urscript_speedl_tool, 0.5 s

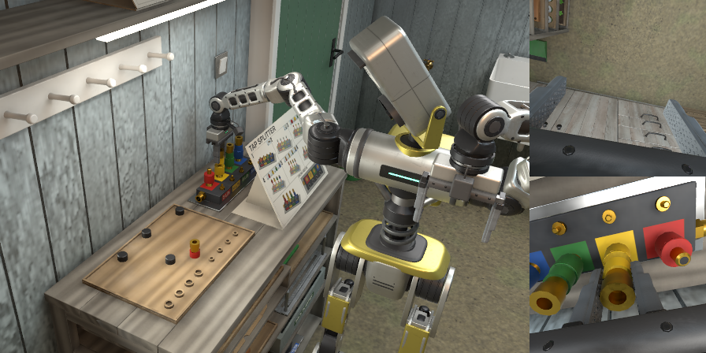R -106 917 1666, 0 100 0, -44 0 -90, 30. L 368 546 788, 0 100 0, 90 0 -44, 110. Base. Camera 1857, 3 51 86, 100 -6 0

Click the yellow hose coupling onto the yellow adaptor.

speedl(in_tool([-0.001, 0.000, 0.053, 0.00, 0.00, 0.00]), a=5) # right
rq_move(219) # right
speedl(in_tool([0.000, 0.000, 0.000, 0.00, 0.00, 0.00]), a=5) # left
rq_move(0) # left
set_base([0.000, 0.000, 0.000])
